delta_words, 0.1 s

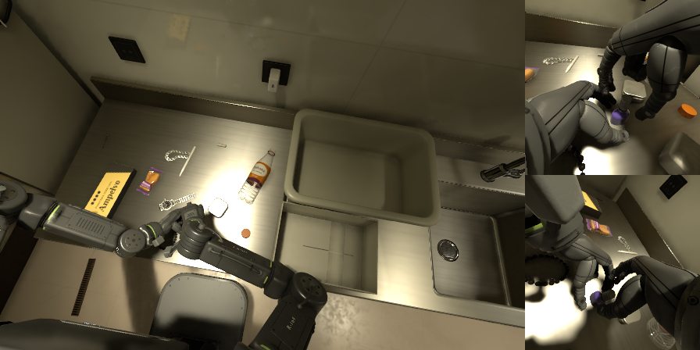R -184 805 169, 0 100 0, -39 0 92, 46, tips 12 10 104, 20 68 106, 5 69 105, -8 34 55, -18 33 50. L -189 846 169, 74 66 -9, -7 -6 -100, 50, tips 13 -8 105, 20 -71 106, 6 -70 105, -8 -34 55, -18 -33 49. Base. Camera 1666, 4 92 38, 100 -5 0

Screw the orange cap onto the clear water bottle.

R up 17 ccw 5 open 1t500499500i500500500m500500500r500500499l500500499 L left 1t500500500i500500500m500500500r500500500l500500500 B500500500
